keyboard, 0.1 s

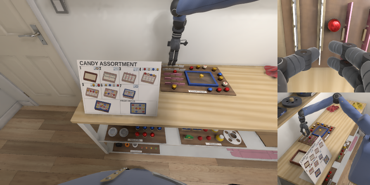R 247 466 729, -1 99 -10, -8 -10 -99, 13, tips 0 -19 177, 15 17 178, -15 17 178. Base. Camera 553, 0 75 67, 100 0 0

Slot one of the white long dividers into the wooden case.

> d1 f4
